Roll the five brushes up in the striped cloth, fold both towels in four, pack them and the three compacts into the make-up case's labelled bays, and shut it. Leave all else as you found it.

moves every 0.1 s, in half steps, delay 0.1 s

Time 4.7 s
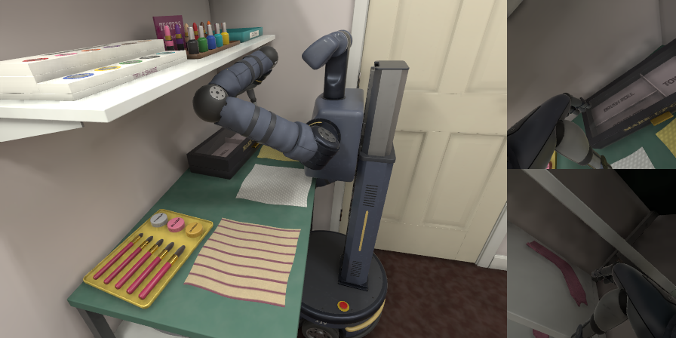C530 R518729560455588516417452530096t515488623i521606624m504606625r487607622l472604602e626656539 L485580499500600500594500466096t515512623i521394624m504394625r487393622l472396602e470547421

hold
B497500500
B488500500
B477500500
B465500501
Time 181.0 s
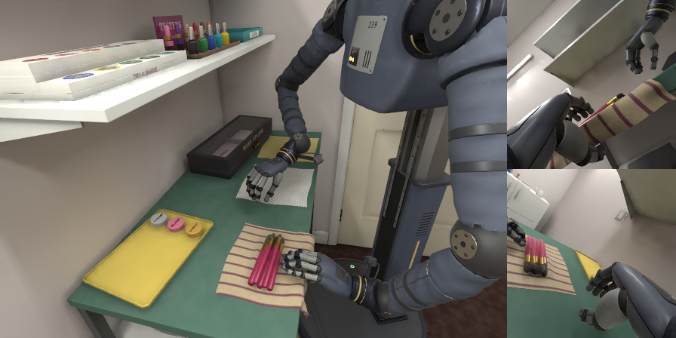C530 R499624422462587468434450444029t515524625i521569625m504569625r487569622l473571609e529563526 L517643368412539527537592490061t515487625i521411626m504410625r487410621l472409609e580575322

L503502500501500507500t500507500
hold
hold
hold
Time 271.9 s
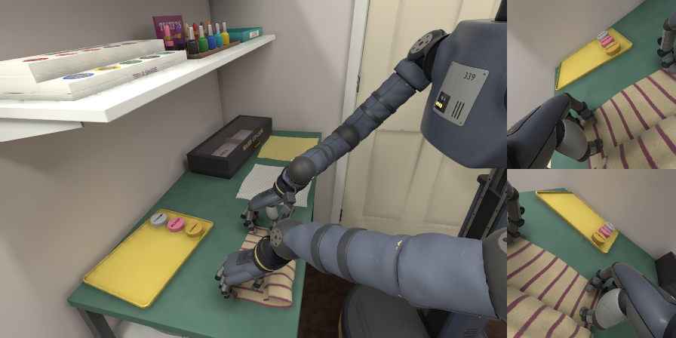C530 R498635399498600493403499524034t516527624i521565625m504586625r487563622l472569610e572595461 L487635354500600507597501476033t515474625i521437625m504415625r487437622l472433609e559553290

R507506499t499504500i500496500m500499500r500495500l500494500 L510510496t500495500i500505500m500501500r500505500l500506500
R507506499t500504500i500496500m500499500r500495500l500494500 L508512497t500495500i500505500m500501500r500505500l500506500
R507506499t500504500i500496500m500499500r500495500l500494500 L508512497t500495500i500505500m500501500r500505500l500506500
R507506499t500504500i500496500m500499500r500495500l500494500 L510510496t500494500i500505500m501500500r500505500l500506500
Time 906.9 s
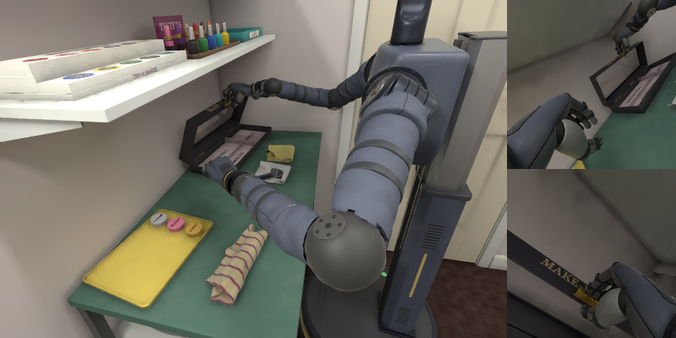C530 R466583543439575526431433529013t515529624i521557625m504557625r487557621l472555609e585588551 L469606424468577555539564434021t515471624i521436625m504435625r487435622l472434610e523564311

R486500506497500494500
R486500506497500494500
R489502506499500493500
R489502506497500494500
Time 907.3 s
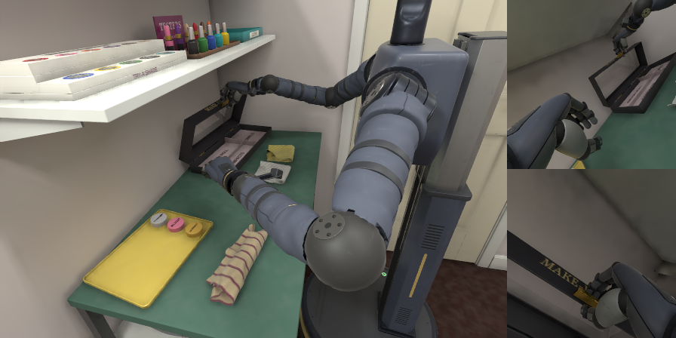C530 R463582544442577525429437530013t515529624i521557625m504557625r487557621l472555609e582586551 L469606424468577555539564434021t515471624i521436625m504435625r487435622l472434610e523564311

R486502506497500494500
R486500506497500494500
R486502506496500493500
R487502504496500493500
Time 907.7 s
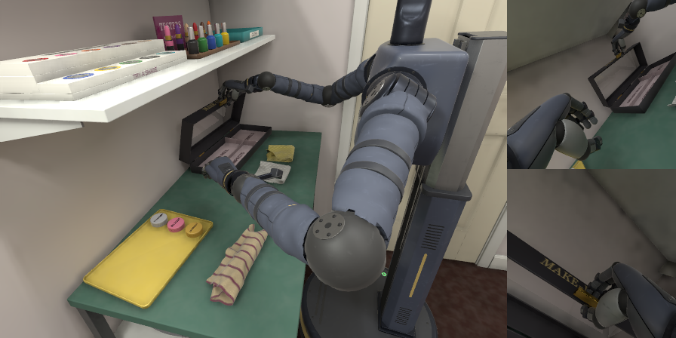C530 R461581546445580523426441532013t515529624i521557625m504557625r487557621l472555609e578583551 L469606424468577555539564434021t515471624i521436625m504435625r487435622l472434610e523564311

R489502506497500494500
R487502504497500494500
R486502506499500493500
R486502506497500494500
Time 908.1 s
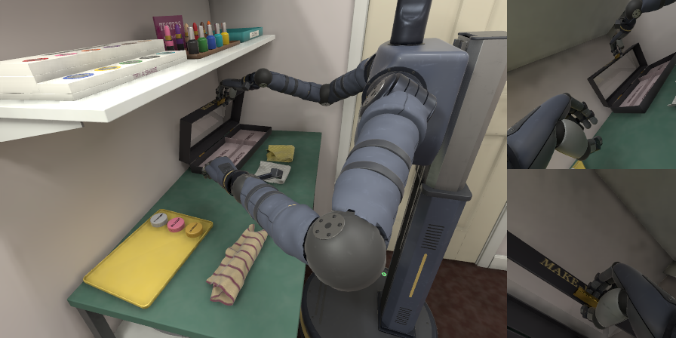C530 R459581546448583522424444533013t515529624i521557625m504557625r487557621l472555609e576582551 L469606424468577555539564434021t515471624i521436625m504435625r487435622l472434610e523564311

R487502507497500494500
R489502506497500494500
R489502506497502494500
R492504503
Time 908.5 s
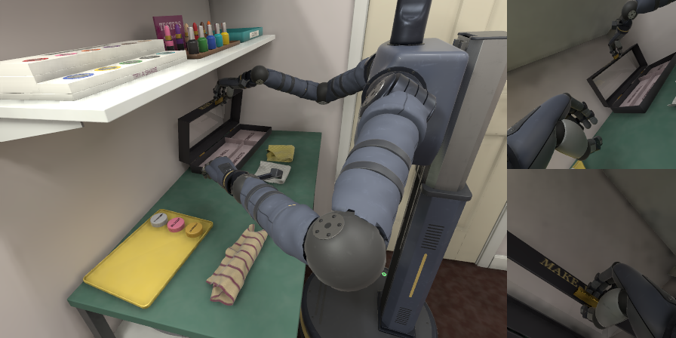C530 R457580547452585521422448534013t515529624i521557625m504557625r487557622l472555609e573580551 L469606424468577555539564434021t515471624i521436625m504435625r487435622l472434610e523564311

hold
hold
hold
R494502503499500496500r501500500
R490500504497498494500
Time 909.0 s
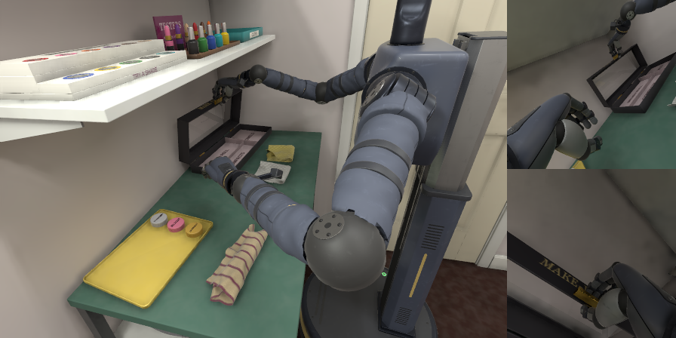C530 R456580548453586520421448534013t515529624i521557625m504557625r487557622l472555609e571580550 L469606424468577555539564434021t515471624i521436625m504435625r487435622l472434610e523564311

R487500504497500494500
R489500503499500496500
R489500503499500496500
R487500504499500496500
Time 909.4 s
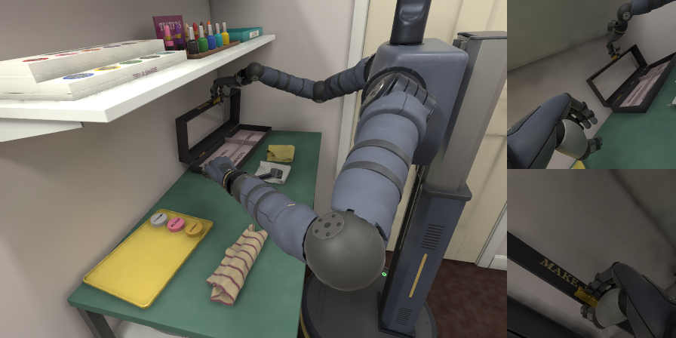C530 R454580548456588519419452535013t515529624i521557625m504557625r488558622l472555609e569578550 L469606424468577555539564434021t515471624i521436625m504435625r487435622l472434610e523564311

R487500504499500496500
R489500506499500496500
R489500506497500497500
R489500506499500496500
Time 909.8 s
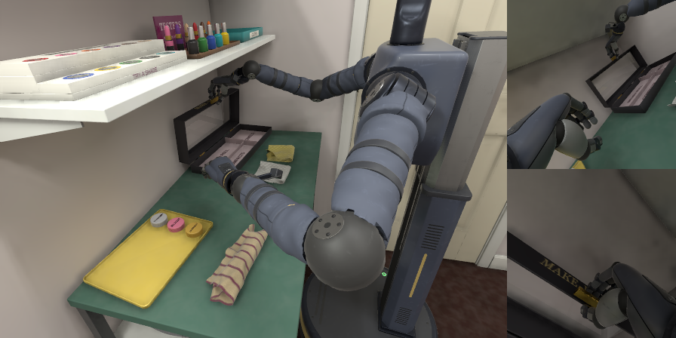C530 R452580549459589518418455535013t515529624i521557625m504557625r488558622l472555609e566576549 L469606424468577555539564434021t515471624i521436625m504435625r487435622l472434610e523564311

R489500506499500496500
hold
R499500501499500499500
R500500500
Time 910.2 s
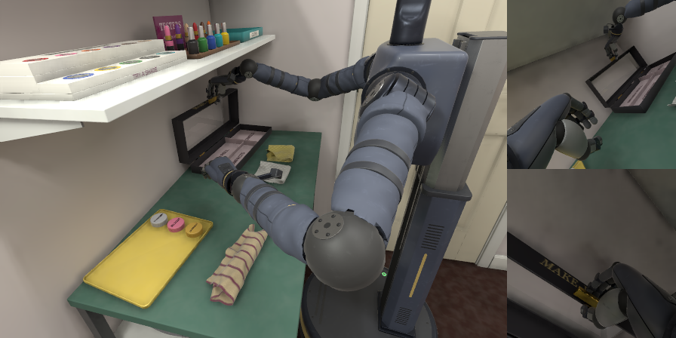C530 R450580550461591517417458536013t515529624i521557625m504558625r488558622l472555609e563575548 L468606424468577555539564434021t515471624i521436625m504435625r487435622l472434610e523564311

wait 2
Rt500499500i500503501m500503500r500502500l500504501
R500500500t500497500i500508501m500507500r500504500l500509501
Rt500496500i500510500m500510500r500510500l500512500
Ri500508500m500508500l500508499
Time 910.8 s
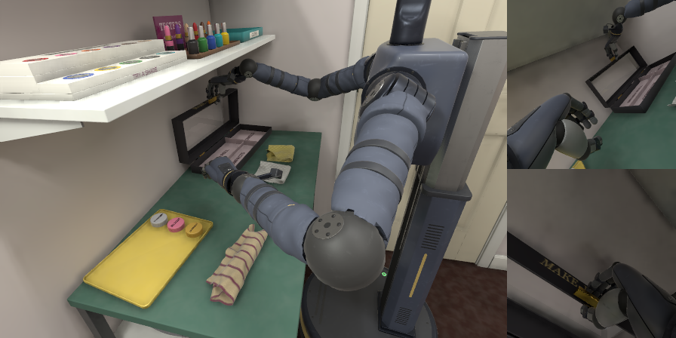C530 R450580550461591516417458536017t515528624i521560626m504560625r488560622l472558610e563575548 L468606424468577555539564434021t515471624i521436625m504435625r487435622l472434610e523564311

R500498500l501507499
Ri500502500l500506500
hold
Rl500502500
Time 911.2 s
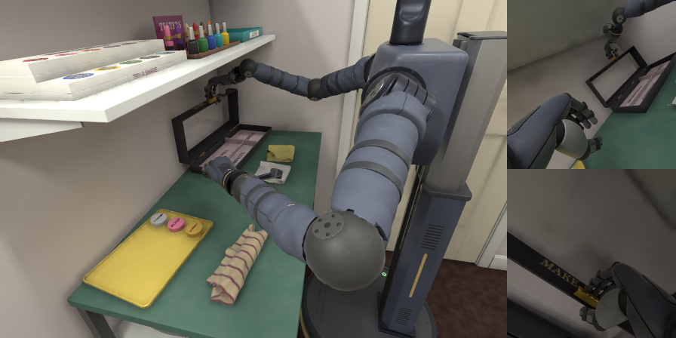C530 R450580550461591516417458536027t515525624i521568626m504568625r488568622l473569609e563575548 L468606424468577555539564434021t515471624i521436625m504435625r487435622l472434610e523564311

R500498500
R501494501501500501500
R503488500503500506500
R504482499504500510500
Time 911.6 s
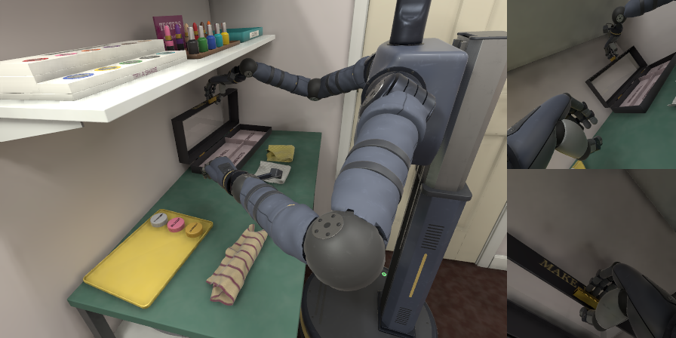C530 R450579550461590517417457535028t515525624i521568625m504568625r488568622l473571609e563575548 L468606424468577555539564434021t515471624i521436625m504435625r487435622l472434610e523564311

R506480497506500514500
R507480499506500517500e520506508
R513486496507500516500e524508510
R521490493506500514500
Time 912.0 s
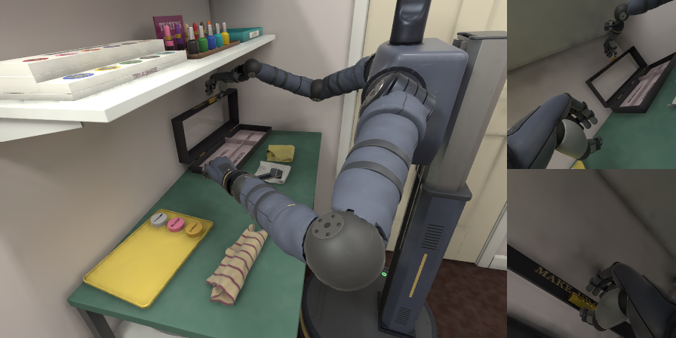C530 R451574550451585521422447534028t515525624i521568625m504568625r488568622l473571609e566576549 L468606424468577555539564434021t515471624i521436625m504435625r487435622l472434610e523564311

R532496487506500514500
R541498487504500513500
R530500490
R511500497501500501500
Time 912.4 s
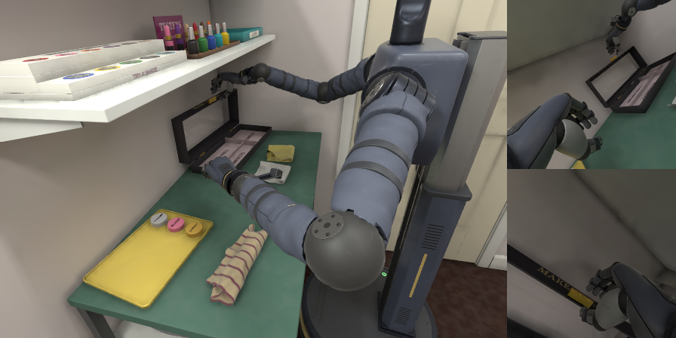C530 R457573548444579524427439531028t515525624i521568625m504568625r488568622l473571609e573580551 L468606424468577555539564434021t515471624i521436625m504435625r487435622l472434610e523564311

hold
R499502499500500500500
hold
R503500500
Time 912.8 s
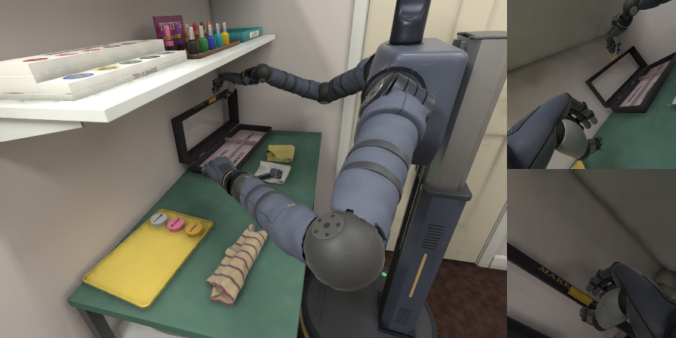C530 R458574547443579524428439531028t515525624i521568625m504568625r488568622l473571609e575580552 L468606424468577555539564434021t515471624i521436625m504435625r487435622l472434610e523564311

R511502497501500501500 L494498492494506497500
R524504493501500504500 L484500479490512496500
R538508490504500507500 L474500469484518493500
R547514487503500508500 L473502465482522490500e482456502
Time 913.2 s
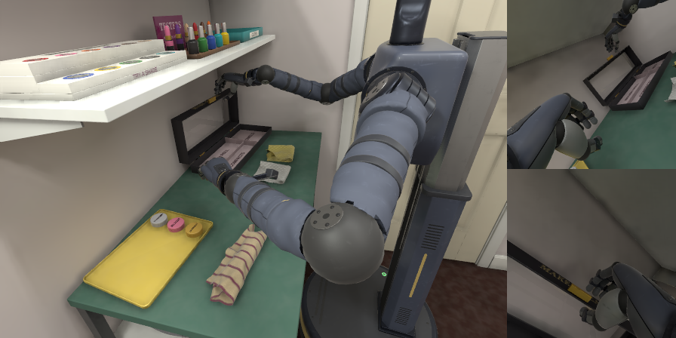C530 R463574546441577525429436530028t515525624i521568625m504568625r488568622l473571609e580582553 L466607421474581552535558427021t515471624i521436625m504435625r487435622l472434610e521558311

R552518487503500508500e554514511 L469498461480524492500
R552520487504500507500e555510510 L473504462480522492500
R554520486504500507500e557510505 L474504469482520493500
R554524486501500507500e558510504 L476504473483520494500
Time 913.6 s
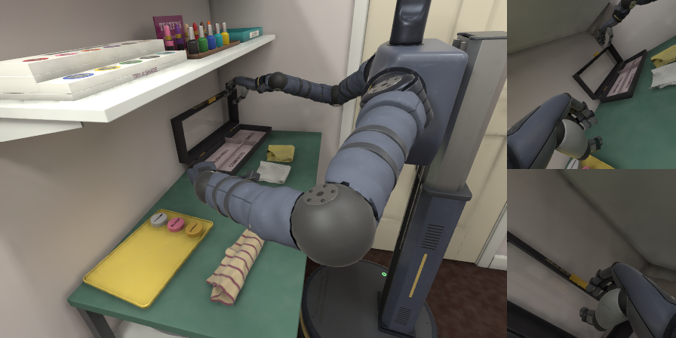C530 R472578543437573527433431528028t515525624i521568625m504568625r488568622l473571609e588585554 L461607414486588545527547416021t515471624i521436625m504435625r487435622l472434610e519554312

R555528487501500507500 L477506477484518496500
R555532490501498504500 L480506480486516497500
R555534490501498504500 L482508482486516497500
R555538490503498506500 L482510482486516497500
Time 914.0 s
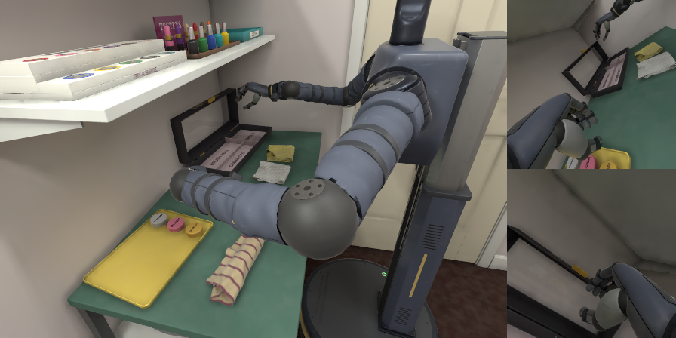C530 R485584540433569528436428527028t515525624i521568625m504568625r488568622l473571609e605587555 L456609408495594535515535408021t515471624i521436625m504435625r487435622l472434610e514554315

R557544488503498506500 L482514485486516497500
R557548491501498504500 L482514485487516499500
R558550493501496504500e569490495 L484514487490514499500
R558552493 L487514490490512499500
